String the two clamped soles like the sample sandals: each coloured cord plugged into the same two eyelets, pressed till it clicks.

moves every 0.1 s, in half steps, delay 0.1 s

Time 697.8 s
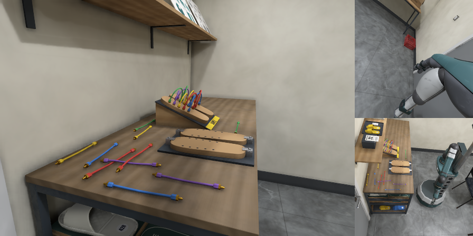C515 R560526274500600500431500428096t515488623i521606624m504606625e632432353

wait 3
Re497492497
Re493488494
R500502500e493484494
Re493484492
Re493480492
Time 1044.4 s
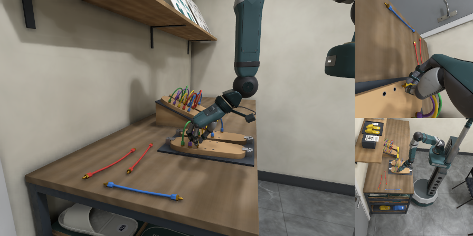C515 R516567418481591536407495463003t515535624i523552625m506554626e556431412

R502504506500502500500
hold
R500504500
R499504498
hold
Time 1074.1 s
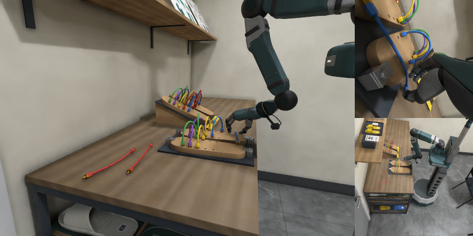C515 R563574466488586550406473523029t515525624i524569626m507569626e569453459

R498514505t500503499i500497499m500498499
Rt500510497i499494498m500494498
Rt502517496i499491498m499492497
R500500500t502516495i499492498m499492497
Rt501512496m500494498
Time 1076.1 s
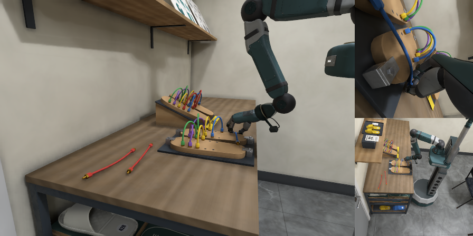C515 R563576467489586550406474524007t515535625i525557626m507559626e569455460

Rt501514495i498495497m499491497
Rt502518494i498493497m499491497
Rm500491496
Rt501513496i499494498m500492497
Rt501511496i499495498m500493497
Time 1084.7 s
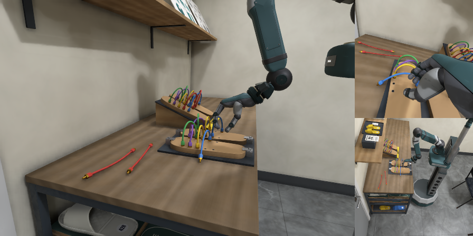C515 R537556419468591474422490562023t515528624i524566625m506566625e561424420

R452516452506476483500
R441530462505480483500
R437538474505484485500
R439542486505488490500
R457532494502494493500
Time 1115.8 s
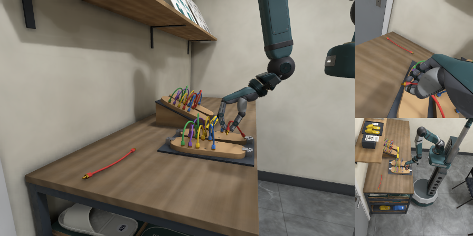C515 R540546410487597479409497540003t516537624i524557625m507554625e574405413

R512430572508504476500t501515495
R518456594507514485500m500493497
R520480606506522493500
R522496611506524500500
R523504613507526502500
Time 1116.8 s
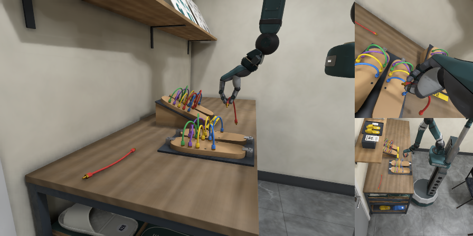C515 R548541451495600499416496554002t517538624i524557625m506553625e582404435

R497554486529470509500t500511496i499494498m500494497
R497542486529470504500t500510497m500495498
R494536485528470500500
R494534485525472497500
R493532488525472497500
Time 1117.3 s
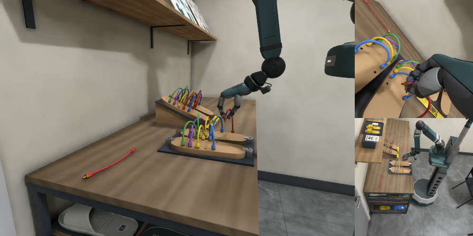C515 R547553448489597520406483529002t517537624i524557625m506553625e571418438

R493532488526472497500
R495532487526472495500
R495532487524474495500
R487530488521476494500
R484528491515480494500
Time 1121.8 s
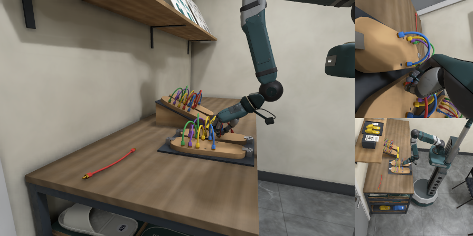C515 R541568444481584551403491479001t518537624i524555625m508551624e558438434

R497522503
R500522504
R501524504
R501526502
R500524500
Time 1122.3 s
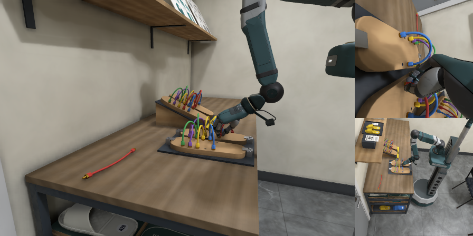C515 R541568444480583552403490478000t518537624i524555625m507549623e558439434

R498516501
R499506503
R499504503
hold
hold
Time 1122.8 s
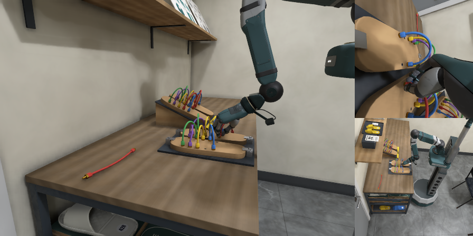C515 R541568444481584551403491478001t519537625i524555625m507549623e558438434

R498504501t500532485i497485493m497489494
R496504501m497488494
R499512498t501533484
R500520496
R499522498
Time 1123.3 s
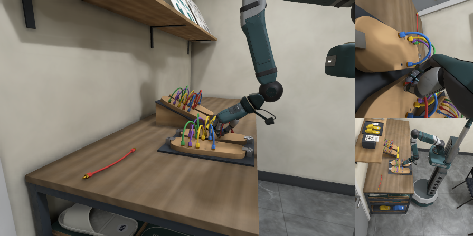C515 R541568444481584551403491478000t519536625i526553625m508549623e558439434

R496524500
R494524502
R496526506
R500528506
R504526505500502500500
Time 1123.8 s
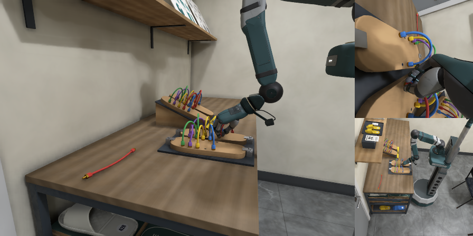C515 R541569444481584551403491478000t519536625i526553624m507548623e558440434

R506524500
R508526497499500498500
R505528496
R501526497
R501512497499500496500
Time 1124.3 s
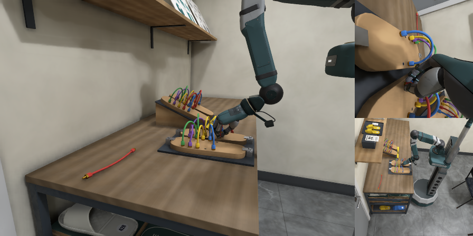C515 R541569444480583552403490478000t519536624i526553624m507548623e558441434

R500500500
R500498500
hold
hold
Rm497488493
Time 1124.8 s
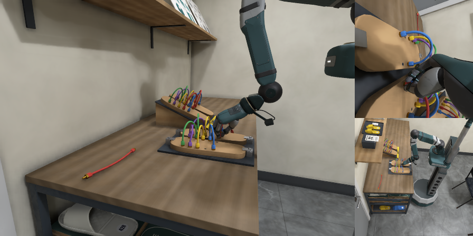C515 R541569444481584551403491478000t519537624i526554624m508549624e558439434

Rt499525489i496491496m498493495
Rt497508496i497500499m499504499
Rt496496500i499507501m500512501
R498498501t496494500i500507500m500513501
Rt496493500i499506500m500513502
R500496500497502499500t498495500i499504500m499507501
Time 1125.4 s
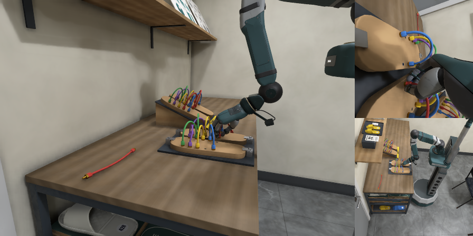C515 R541569444481584551403491478009t516534624i525560625m507558624e558439434

R500492500493506498500t500499500i499501500
R499490503491508499500m500502501
R499490503491508499500
hold
hold
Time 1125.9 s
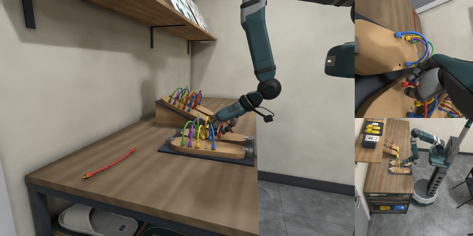C515 R541567444484587547402491483017t515531624i524563625m506564625e560435434

Rm500500501
hold
Rt500504500i500497500m500495500
R500504500m500494499
R498506501i500496500m500493499
R498506501t500503500i500496500m500494499
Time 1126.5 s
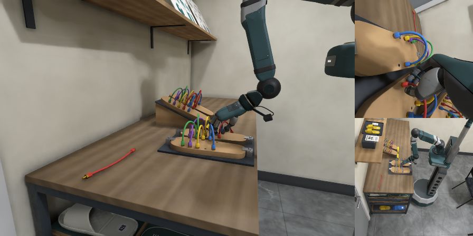C515 R540567444485587547402491484009t515535624i524560625m507559625e559435434

Rt500503500i500496500m500495500
Rt500498500i500496500m500495500
Ri500501500m500495500
Rm500495500
Rm500495500
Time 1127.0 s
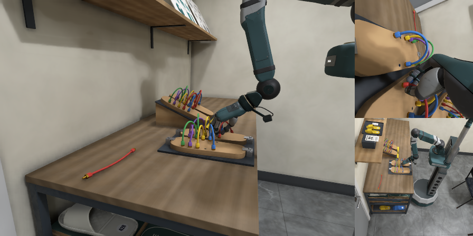C515 R540568444485587547402491484006t515533624i524558625m507552625e559436434

R502502499501500502500t500502500i500499500m500499500
R504504499502500506500t501511497i499494498m499496497
R504508499502500506500t502521493i498489496m498492494
R503516497t502516495i498492497m499494496
R501520497t502509498i499496499m500497499
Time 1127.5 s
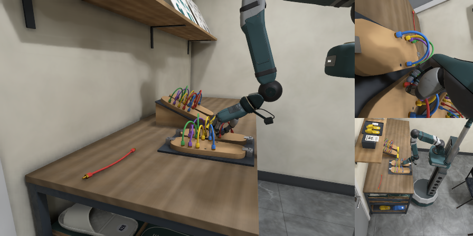C515 R541569444482586548402488484000t513537623i524555624m505548623e558439434

R498520501t503504499i500499500m501499500
R499522503t503505499i500498500
R503522501499502498500t503507498i499497499m500498500
R505520502
R503520503t502510497i499496499m500498500
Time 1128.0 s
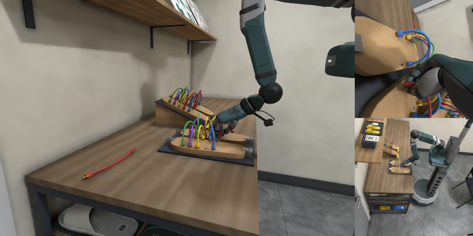C515 R541569444481586548402487484001t514536624i524557625m506548623e558440435

R500520500
R497520497499498498500t502511496i499494498m500497499
R500520494
R504520492t503514496i498493498m500497500
R508520493
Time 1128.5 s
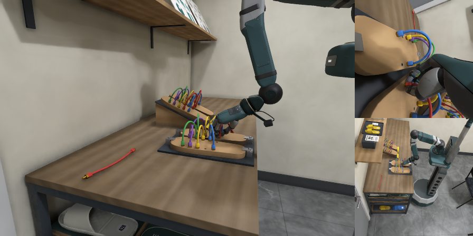C515 R540569444480585548402487483000t514536623i524556625m505546622e558441435

R509520497499502496500t503516495i498493498m500496499
R508520499
R504520499t503517494i498491497m500494498
R501514497
R499502498t503519493i498490496m500493497
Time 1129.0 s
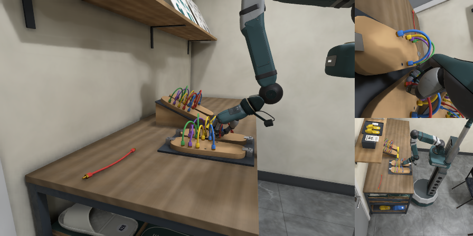C515 R541569444481586548402487484000t514537624i524557625m506547623e558440435

R499498498499500498500t503520492i498489496
R501498497t503522491i497488495m499492496
hold
Rt502525490i496487495m497491495
hold
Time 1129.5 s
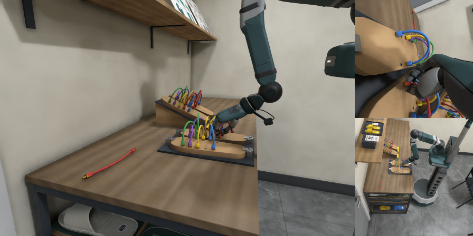C515 R541569444482586548402488484000t516536624i524557625m507547623e558439435

Rt503527488i497485494m497490495
hold
Rt503527488
Rt502518493i497492497m499497498
R500496496t500502498i499503499m500510501
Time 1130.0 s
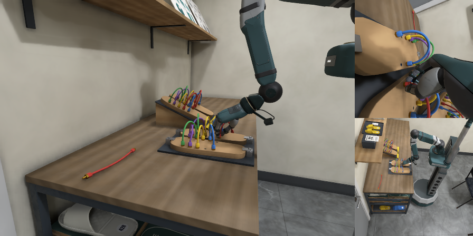C515 R541569444482586548402488484000t516537624i525556625m507545623e558439435

R503476490500498500500t500492500i499509500m500520502
R507450489499498498500t500490501i500509500m500518502
R511424502496504495500i499508500m499517501
R517418523492512490500i500503500m499507500
R524432547488520485500t500499500m500502500
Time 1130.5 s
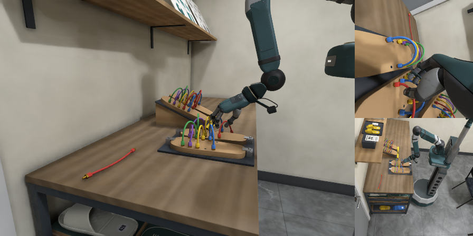C515 R543557444485587546402490486023t515528625i524566625m506567625e562428433

R529452560485524482500m500498500
R530474564485526482500
R531490565485528482500
R531508567483528483500
R533524565483528483500
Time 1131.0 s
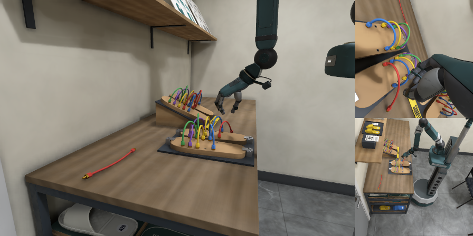C515 R551549458508594534401505509023t515528624i524566625m506566625e579409438

R529544562486524484500
R525558555486522486500
R520568544490518489500
R518564532493512492500
R511538517497506497500
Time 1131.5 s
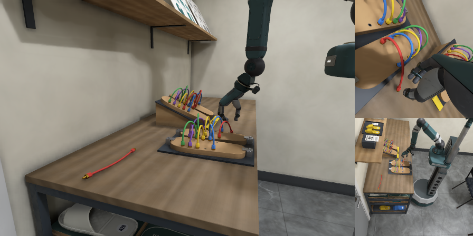C515 R558563471525595519406520527023t515528624i524566625m506566625e580417451

hold
hold
hold
R499514498501506508500
R500526496503512514500
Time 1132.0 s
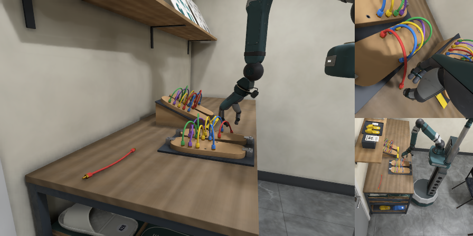C515 R559566473526595518406520529023t515528624i524566625m506566625e579421454

R503532497502510512500
R502530499502506506500
R503526501
R503520503501502502500
R503512501
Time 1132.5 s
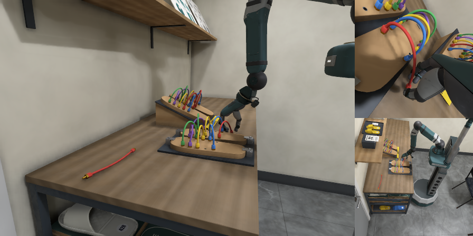C515 R560574472520596517407513536023t515528624i524566625m506566625e576430457

hold
hold
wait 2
Rt500505500i500495500m500496500
hold
Ri500495500m500496500
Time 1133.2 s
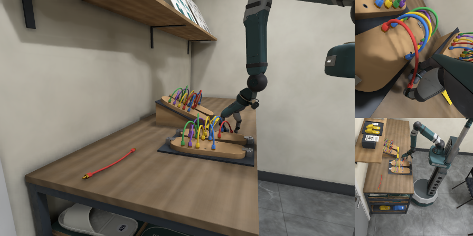C515 R560574472520596517407513536019t515530624i524564625m506564625e576431458

Rt500504500i500495500m500496500
Rt500504500i500495500m500496500
Rt499504500i500495500m500496500
Rt499504500i500495500m500495500
Rt500501500i499495500m500495500
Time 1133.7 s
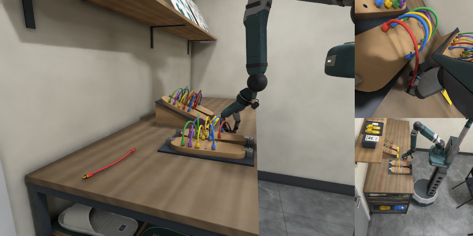C515 R560574472520596517407513536007t515535625i524556626m506558625e576431458

Ri499495500m500499500
Rt501507498i499498499m500498499
Rt501514495i499496497m500496497
Ri499495497m500494497
Rt501513496
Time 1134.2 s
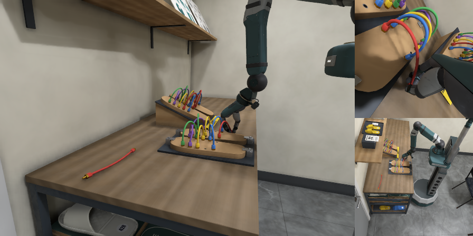C515 R560574472520596517407513536003t516537624i524554625m506557625e576431458

hold
hold
hold
hold
R500502500
hold
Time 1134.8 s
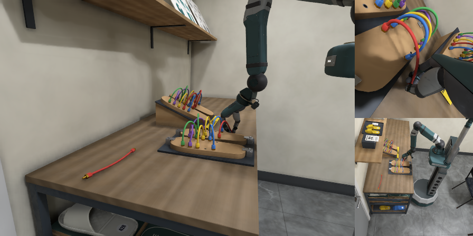C515 R560575472520596517407513536002t516538624i524554625m507557625e576431458

hold
R501484497497506503500t500514495i498493498m499493497
R500468496497514510500t500511497i498494499m499494498
R502464493495520515500i498494498
R503470490494526517500
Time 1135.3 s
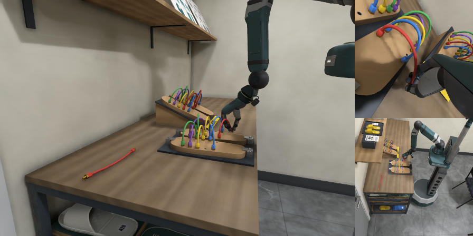C515 R560569471515598514410508544002t516538625i524553626m506556625e577427456

R501472491492528520500t501512496
R503474490493528522500
R505474490493528522500
R503476490491528522500
R495478493491526522500
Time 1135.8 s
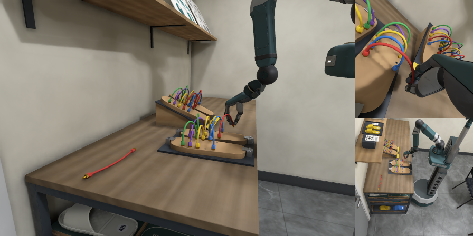C515 R560563468500600505422496563002t516538625i524553625m506556626e579424456

R488482496489524523500
R475488501490524525500
R463496505488524526500
R458500507488522526500
R454500508488520526500
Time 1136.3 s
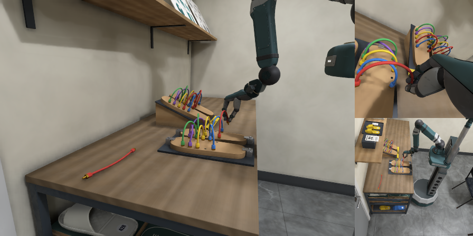C515 R553560468478598498441488580002t516538625i524553625m506556626e578424455

R454498508486520526500
R456502508486520526500
R463514505489516523500
R474526499492510518500
R489526487495504510500
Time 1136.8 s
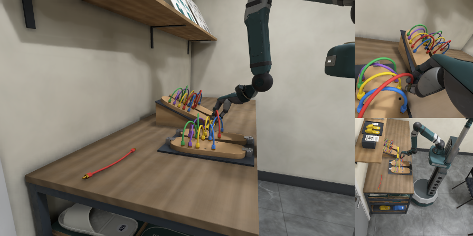C515 R540562470455589493458486590002t516538625i524553625m506556626e572433455

R503522480
R506520483500498500500
R503520490
hold
R501506497t500513496i498494498m500494497
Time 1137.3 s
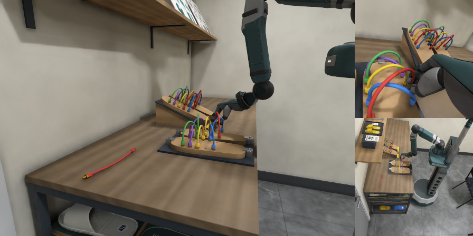C515 R541566466453588492458486590002t516538624i524554625m506556625e570438454

Rt500514495i498493498m500493497
Rt501515494i498492497m500492496
Rt501516494i498491497
R502500499
R502494499
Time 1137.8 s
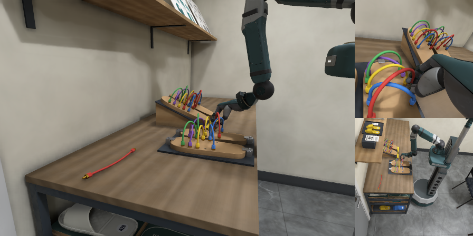C515 R541566466453588492458486590001t516539624i524554626m506557625e570438454

R505494496500500500500
R508498493t500511496i498494497m500494497
R504504494
R501510497
Ri499494498
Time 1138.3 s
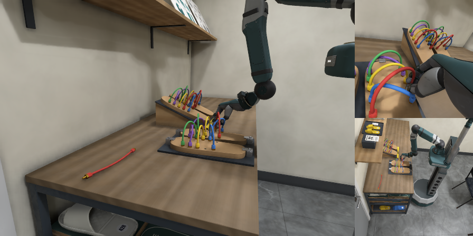C515 R542567465453588491458486590002t516538624i524554625m506557625e569439454

R500504500t501512496m500493497
R500504500t501514495i498493498
Rt501516494i498492497m500492496
Rt501519492i497490496m499490495
R500508500502498499500t502526489i496487495m499487494
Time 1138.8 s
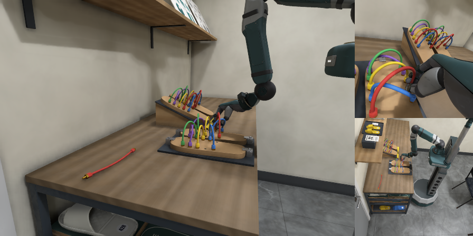C515 R542567465453588491458486590001t516538624i524553626m507557625e569439454

R500514500504496499500t502527488i496487494m499486493
R502518499
R504522500
R500522500
R497518499499498498500
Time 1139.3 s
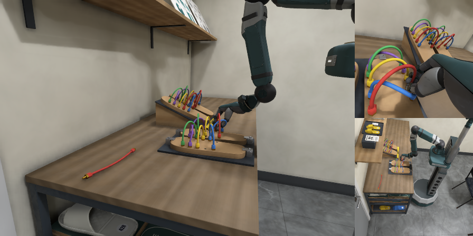C515 R542569465454588493457485589001t517539624i524553625m508557626e569442455

R499520498
R500522496
R501522497
hold
R500512500
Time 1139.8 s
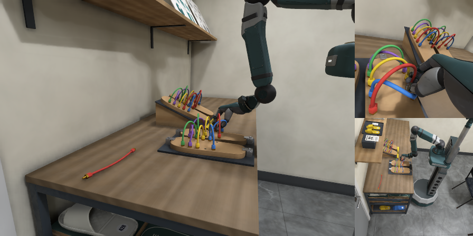C515 R542569465454588493456484588001t517540624i525554625m508558626e568442455

R500502500
R500502500
R500502500
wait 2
Rt502523490i496488495m498487494
Rt500511496i498496498m499494497
Rt499497500i500506500m499502499
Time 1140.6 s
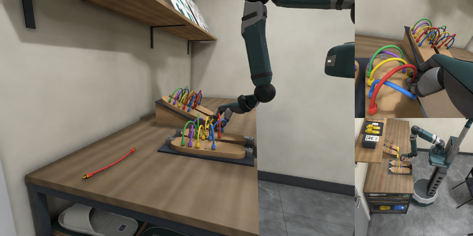C515 R542569465455589492456485588001t516539624i524554626m507558626e569441454

Rt499491500i501509500m499505499
Rt499490500i500509500m499506500
Rt499490501i500507500
R502502499t499490501i499502500m500502501
Rt499490501
